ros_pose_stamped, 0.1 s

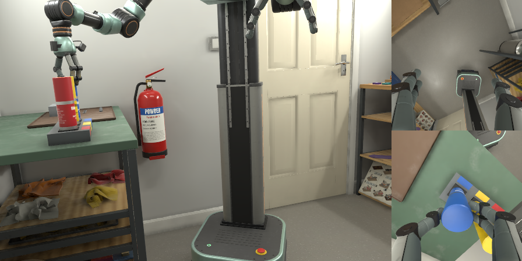R 496 -483 1035, 2 -1 -100, 27 96 0, 41, tips 0 -30 145, 12 28 145, -12 29 146. L 593 235 1133, 0 0 -100, 0 -100 0, 126, tips 0 75 145, 12 -74 147, -12 -74 147. Base. Camera 1415 284 1058, -93 -32 -20, -31 95 -6
right_pose: {position: {x: 0.4958, y: -0.4827, z: 1.0354}, orientation: {x: 0.135, y: 0.991, z: -0.002, w: 0.009}}
right_gripper: {position: 0.0414}
right_thumb: {thumb_x: 0.0000, thumb_y: -0.0298, thumb_z: 0.1450}
right_index: {index_x: 0.0115, index_y: 0.0284, index_z: 0.1454}
right_middle: {middle_x: -0.0115, middle_y: 0.0292, middle_z: 0.1460}
left_pose: {position: {x: 0.5932, y: 0.2350, z: 1.1332}, orientation: {x: 1.000, y: 0.000, z: 0.000, w: 0.001}}
left_gripper: {position: 0.1261}
left_thumb: {thumb_x: 0.0000, thumb_y: 0.0751, thumb_z: 0.1455}
left_index: {index_x: 0.0115, index_y: -0.0741, index_z: 0.1465}
left_middle: {middle_x: -0.0115, middle_y: -0.0741, middle_z: 0.1465}
base: {forward: 0.0000, left: 0.0000, turn_left: 0.000}

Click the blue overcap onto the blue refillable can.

right_pose: {position: {x: 0.4949, y: -0.4823, z: 1.0323}, orientation: {x: 0.136, y: 0.991, z: 0.001, w: 0.003}}
right_gripper: {position: 0.0268}
right_thumb: {thumb_x: 0.0000, thumb_y: -0.0100, thumb_z: 0.1393}
right_index: {index_x: 0.0115, index_y: 0.0144, index_z: 0.1423}
right_middle: {middle_x: -0.0115, middle_y: 0.0131, middle_z: 0.1426}
left_pose: {position: {x: 0.5957, y: 0.2330, z: 1.1327}, orientation: {x: 1.000, y: 0.000, z: -0.001, w: 0.000}}
base: {forward: -0.0001, left: 0.0000, turn_left: 0.000}
